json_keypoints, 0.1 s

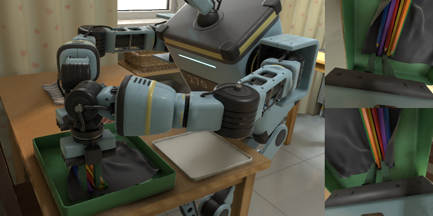R 592 -16 32, 0 1 -100, 99 -12 0, 15. L 648 153 38, -1 0 -100, -99 17 1, 20. Base. Camera 919 730 506, -58 -71 -40, -78 62 5
{"right": {"points": [592.2, -17.1, 152.2, 575.0, -13.9, 32.2, 610.0, -18.2, 32.2]}, "left": {"points": [648.5, 152.6, 158.2, 628.1, 156.3, 38.3, 667.1, 149.6, 38.0]}, "base": [0.0, 0.0, 0.000]}

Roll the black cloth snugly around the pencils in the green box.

{"right": {"points": [592.2, -17.1, 156.2, 573.5, -13.7, 36.2, 611.4, -18.4, 36.2]}, "left": {"points": [648.3, 152.4, 158.4, 627.9, 156.1, 38.6, 666.9, 149.4, 38.3]}}
